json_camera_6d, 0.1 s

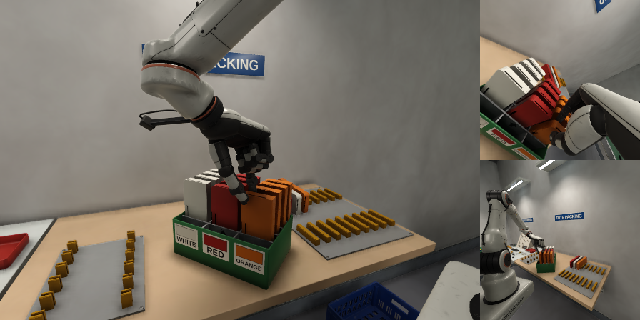R 17 69 534, 30 94 18, 48 -31 82, 11, tips 21 44 177, 22 89 178, 10 63 91, -14 60 81, -31 59 73. Base. Camera 395, 2 -97 -24
{"arm": {"position": [0.017, 0.069, 0.534], "rotation": [-0.826, 0.159, 0.541, 0.479, -0.306, 0.822], "gripper": 0.011, "thumb": [0.021, 0.044, 0.177], "index": [0.022, 0.089, 0.178], "middle": [0.010, 0.063, 0.091], "ring": [-0.014, 0.060, 0.081], "little": [-0.031, 0.059, 0.073]}, "base": [0.000, 0.000, 0.000]}

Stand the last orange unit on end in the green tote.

{"arm": {"position": [0.019, 0.063, 0.537], "rotation": [-0.825, 0.161, 0.541, 0.480, -0.306, 0.822], "gripper": 0.012, "thumb": [0.021, 0.043, 0.177], "index": [0.022, 0.090, 0.178], "middle": [0.009, 0.062, 0.102], "ring": [-0.014, 0.057, 0.090], "little": [-0.030, 0.057, 0.081]}, "base": [0.000, 0.000, 0.000]}
